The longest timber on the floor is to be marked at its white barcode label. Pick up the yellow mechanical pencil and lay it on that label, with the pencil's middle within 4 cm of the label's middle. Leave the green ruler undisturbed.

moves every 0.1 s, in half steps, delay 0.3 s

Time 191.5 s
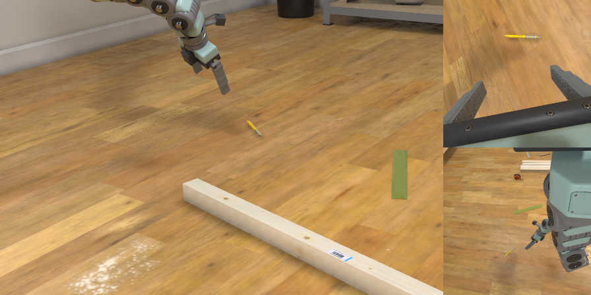C521 R491628710522582552560531426110e421555680

hold
B499498503
B497491511
B494483522
B492474533
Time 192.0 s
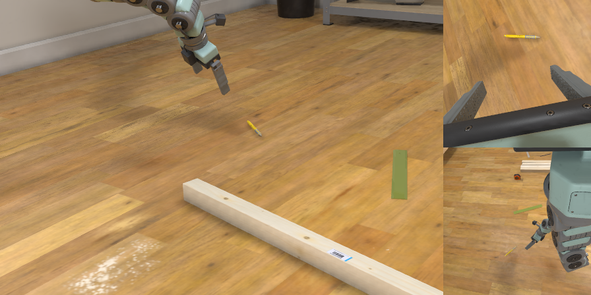C521 R491628711522582552560531426110e421555680

B490466542
B488459551
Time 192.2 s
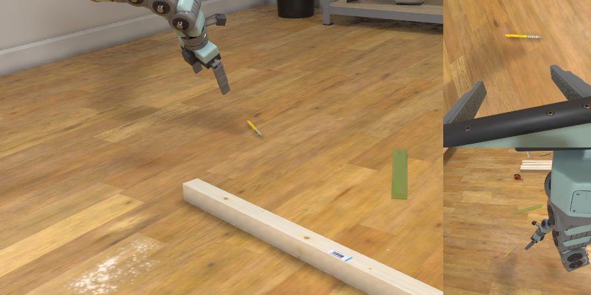C521 R491628711521582553561531427110e422555679

B486452559
B485447566
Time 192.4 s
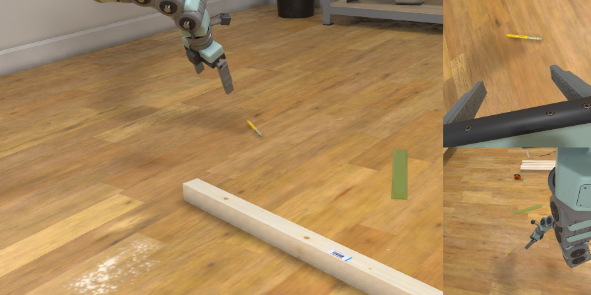C521 R493628711518582554565531431110e425555676

B484443571
B484441575
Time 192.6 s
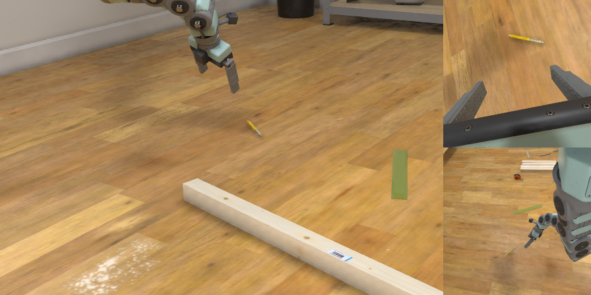C521 R496628712513582555571531437110e431555672

B484439577
B483438577
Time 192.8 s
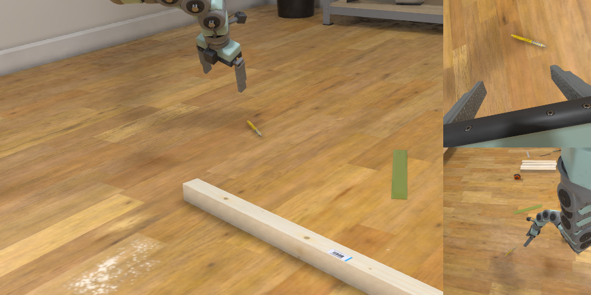C521 R500628713507583556577531444110e439555666

B483439576
B484441574
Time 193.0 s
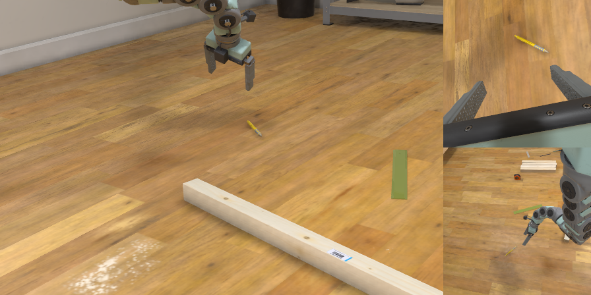C521 R504628715501583557583531454110e449555661

B485444570
B486449564
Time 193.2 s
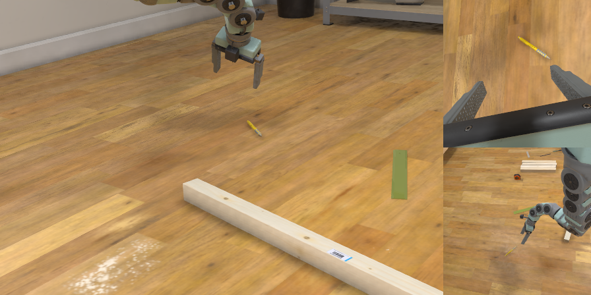C521 R508628717494582556588531464110e460555658

B487455557
B489462549
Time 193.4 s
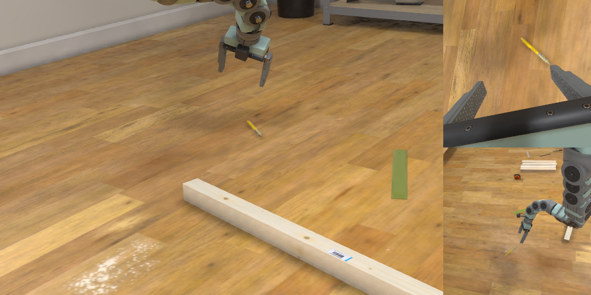C521 R512628720487582555592531474110e471555655

B491469540
B492476530
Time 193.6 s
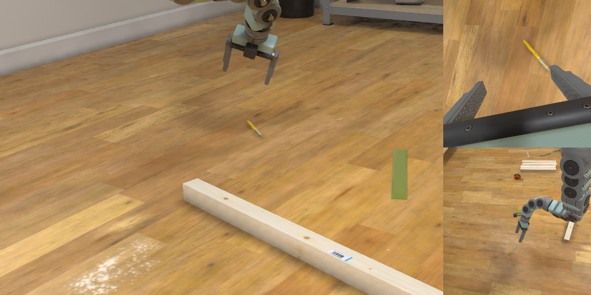C521 R515628723482583554594531483110e480555654

B495484519
B498493508
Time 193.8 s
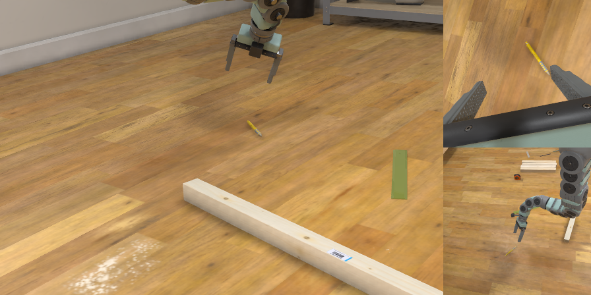C521 R516628725478582552595531490110e488555654

hold
hold
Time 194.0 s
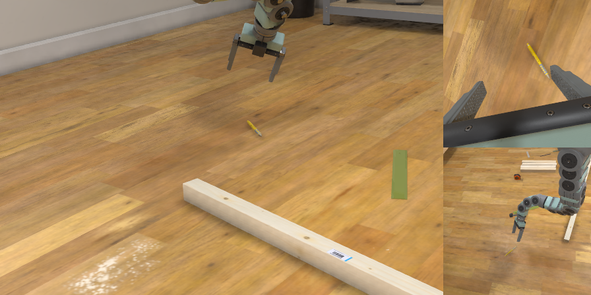C521 R517628726476582551595531494110e492555654

hold
hold
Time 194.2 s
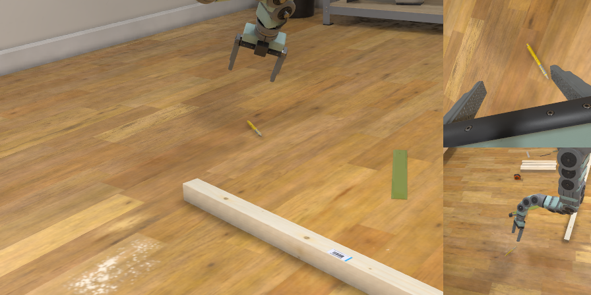C521 R518628727476582551595531495110e494555654

hold
hold
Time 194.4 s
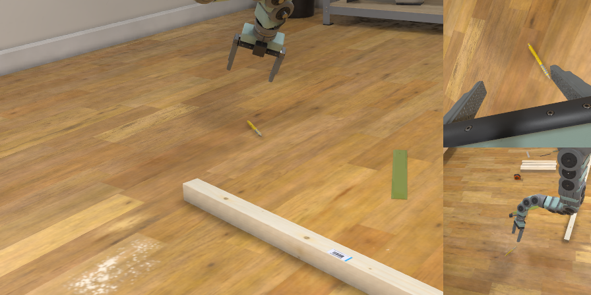C521 R517628727476582551595531495110e494555654

hold
R505518510497494493460
R510536522496488488460
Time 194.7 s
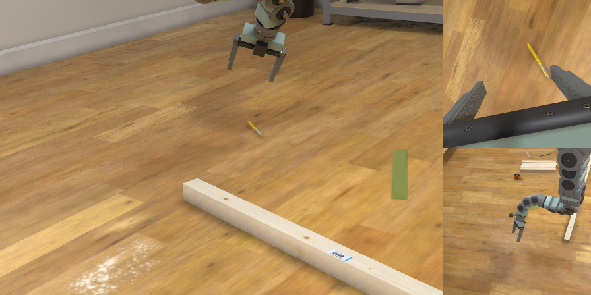C521 R517628727476582551595531495110e494555654

R512550531494482482460
R513558532492480479500
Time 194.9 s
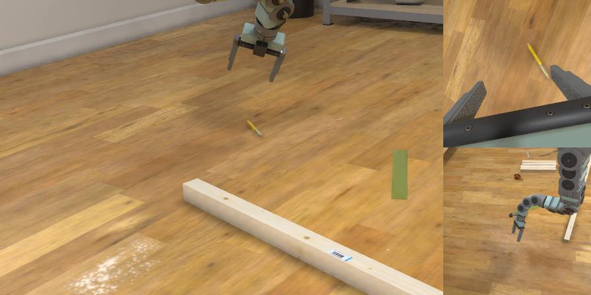C521 R518629727476583551595531495110e494555654

R513562529491480476460
R510564525491480476460
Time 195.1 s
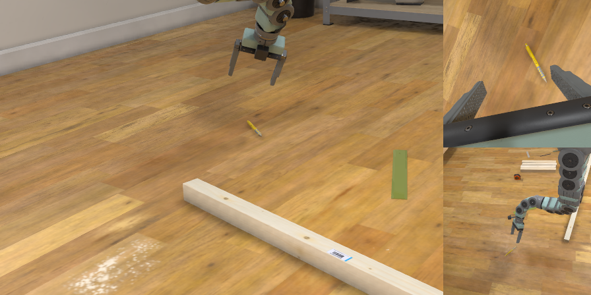C521 R518634730477585548596526500110e495556658

R507566523491480476467
R508564521491480476500
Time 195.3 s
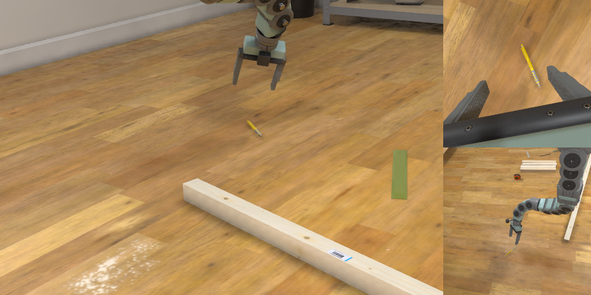C521 R520640733479587544598519508095e497557663

R502556515494484480500
R500546512495490485500
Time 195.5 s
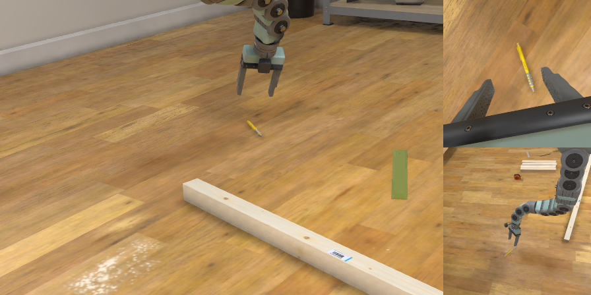C521 R521647736483590540598512515077e498558668

R499528502496496491500
R503506502
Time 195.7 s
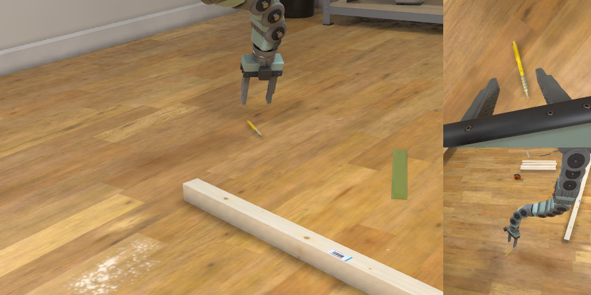C521 R521654739487592537597505522059e498559674

hold
hold
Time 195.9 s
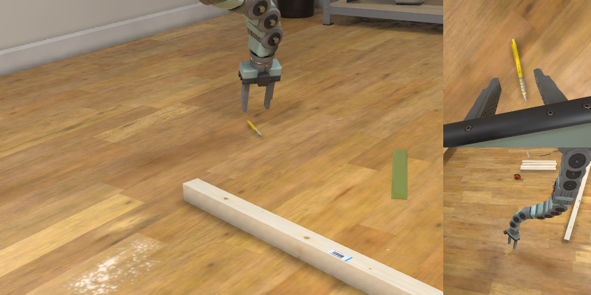C521 R521659739490593535597501525058e497560678

R502502501500500500500
R502510501e504510500
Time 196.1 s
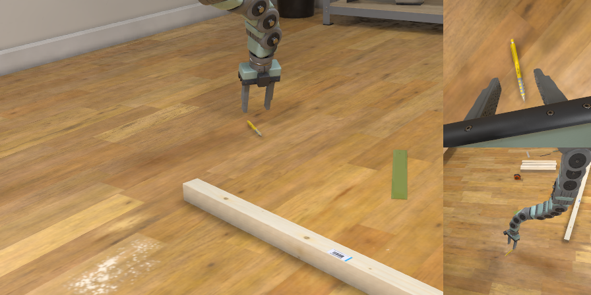C521 R521659739491593535597500525058e497560678

R500524500e503524499
R499536497e501536498
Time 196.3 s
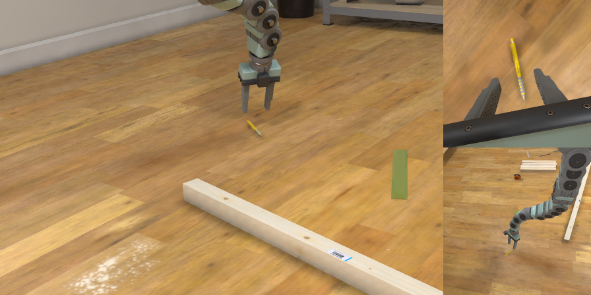C521 R521659739491593535597500525058e497560678

R498534499e498536499
R500520500e498524499
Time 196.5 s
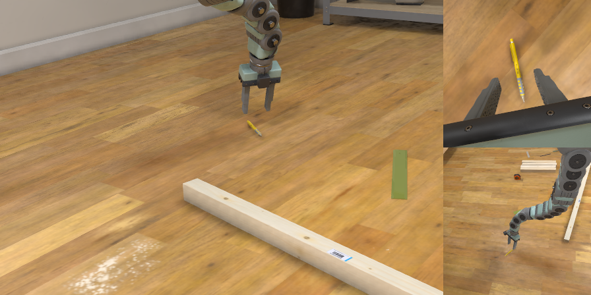C521 R521661740491593535597500525058e497561678

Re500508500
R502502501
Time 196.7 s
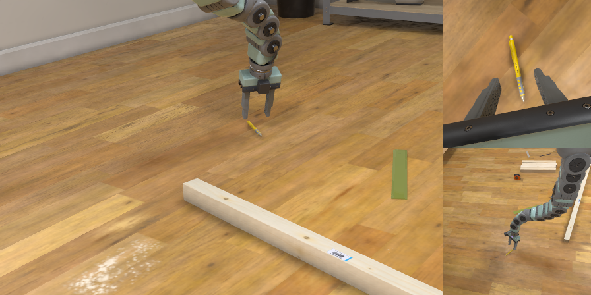C521 R521665739491593535597500525058e497565678

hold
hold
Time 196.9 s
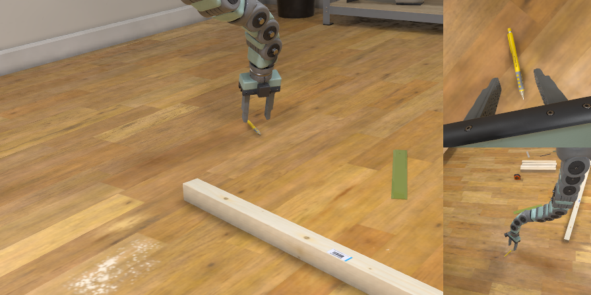C521 R521666739491593535597500525058e497568678

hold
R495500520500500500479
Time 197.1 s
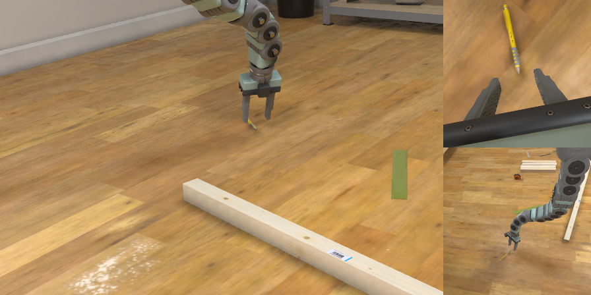C521 R521666739491593535597500525058e497568678

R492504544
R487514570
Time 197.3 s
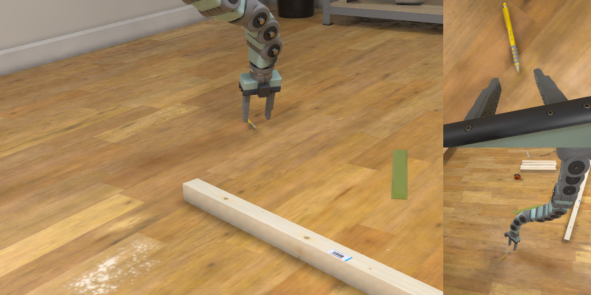C521 R521666739491593535597500525058e497568678

R487524579
R487530563
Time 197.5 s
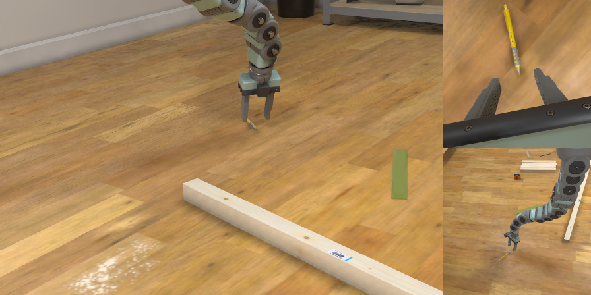C521 R520667742491593535597500525058e497567680

R491532537
R494528513
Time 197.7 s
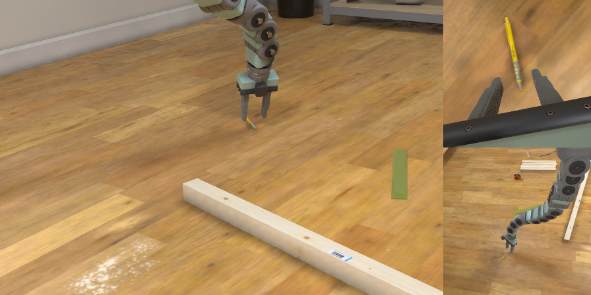C521 R519669750490593535597500525046e498567687

R498516503498498499500
R500508500
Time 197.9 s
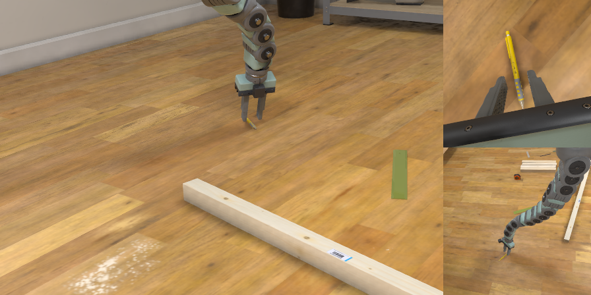C521 R518672756490593535597501525037e500565697

hold
hold
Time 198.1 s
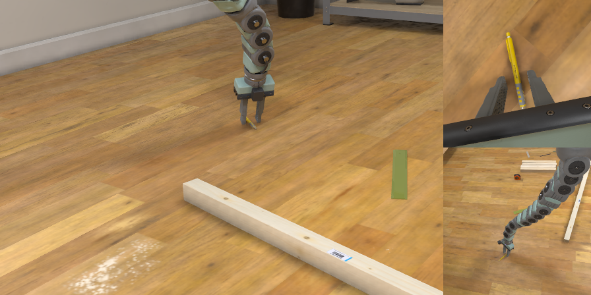C521 R517675757490593535597500525037e502564703

hold
hold
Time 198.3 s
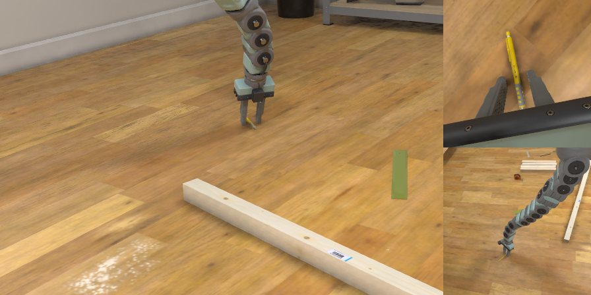C521 R517675758491593535597500526037e503563705

hold
R500500500500500500463
hold
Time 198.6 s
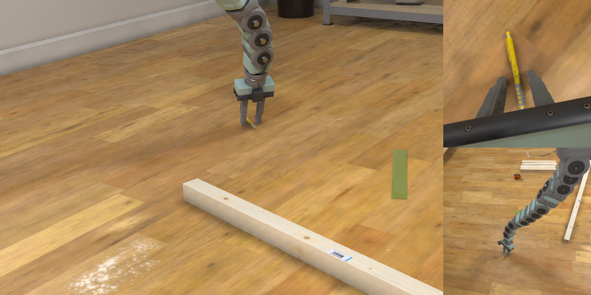C521 R517675758491593535597500526037e503563705

hold
hold
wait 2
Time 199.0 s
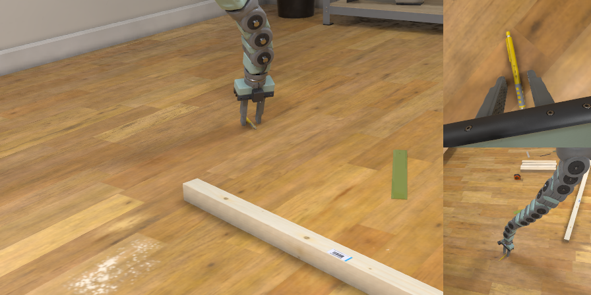C521 R517675758491593535597500526037e503563705

hold
hold
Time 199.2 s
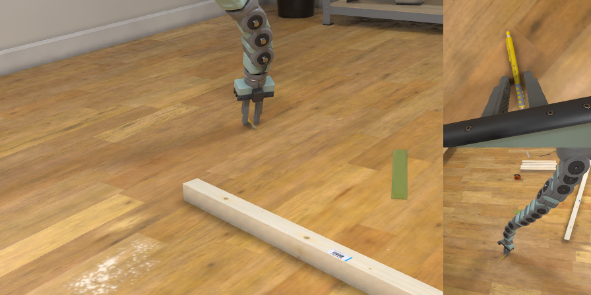C521 R517675758491593535597500526022e503563705

R501494498500502500500
R501478498
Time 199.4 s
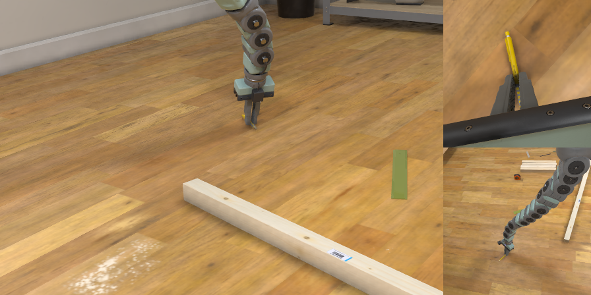C521 R517675758491593535597500526010e503563705

R500458496500504500500
R500442493e486506431
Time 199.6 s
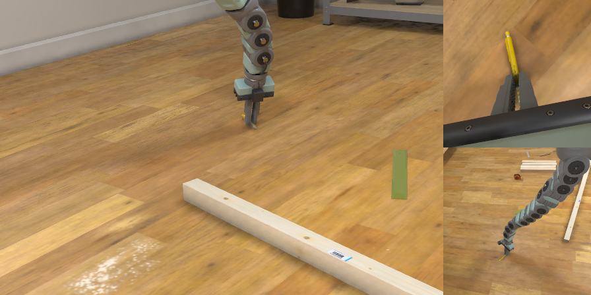C521 R517675758491593535597500526009e503563705

R501434491502504501500e497496432
R503426483502504501500e504490429
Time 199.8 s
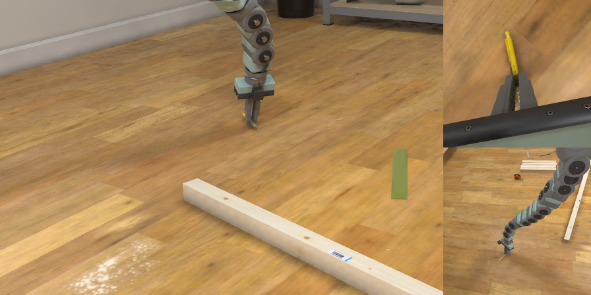C521 R518673758491593534597500525009e501564702

R507422466502506501500
R503436457501506503500
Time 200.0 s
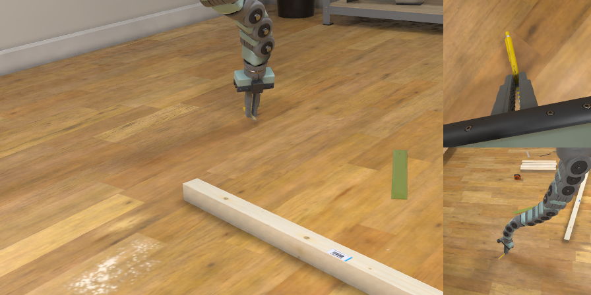C521 R518667756492594534597500523009e498565694

R505458458
R503478476
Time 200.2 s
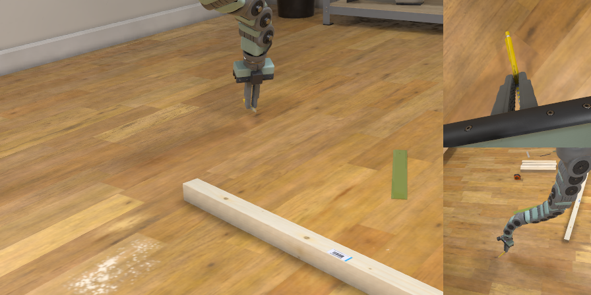C521 R518659755493594534598499521009e499564687

hold
hold
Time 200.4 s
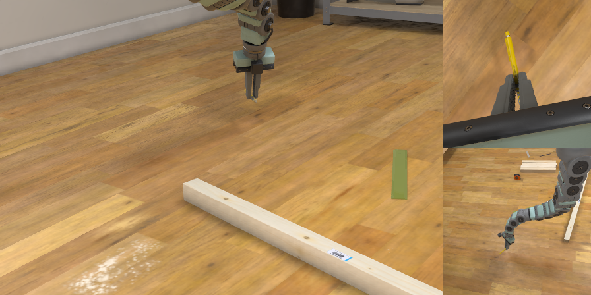C521 R519652750494594534598499519009e499563679

hold
hold
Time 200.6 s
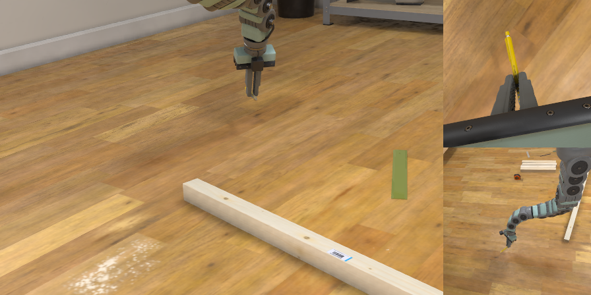C521 R519649746493594535598500519009e499562675

B498500499
B493501497
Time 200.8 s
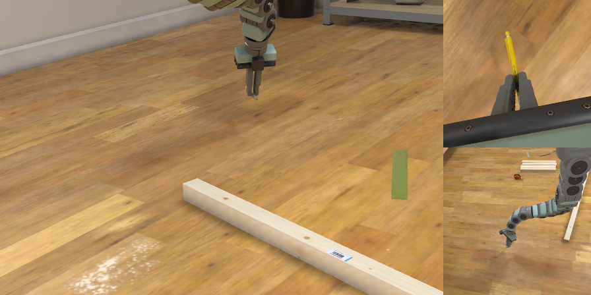C521 R519649747493593535598501519009e499562675

B486502494
R500500493 B480502492
